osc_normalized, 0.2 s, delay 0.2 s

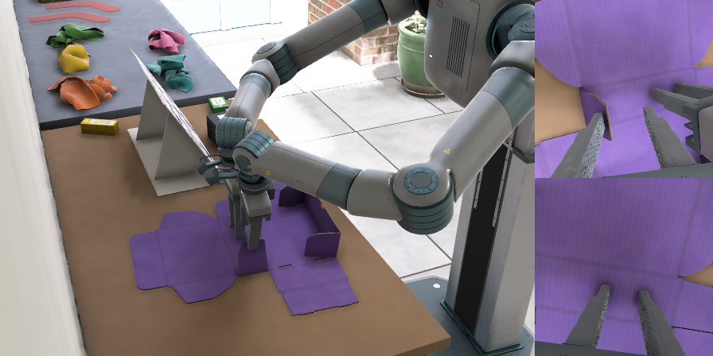R 638 -6 15, 1 0 -100, 1 -100 0, 40. L 638 109 82, -1 -30 -95, -2 -95 30, 55. Base. Camera 935 1272 959, -24 -82 -52, -96 29 -1

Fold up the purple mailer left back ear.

[-0.007, 0.003, 0.006, 0.000, 0.000, 0.000, 0.38, -0.011, 0.007, -0.084, 0.000, -0.009, -0.001, 0.38, 0.002, 0.001, 0.001]
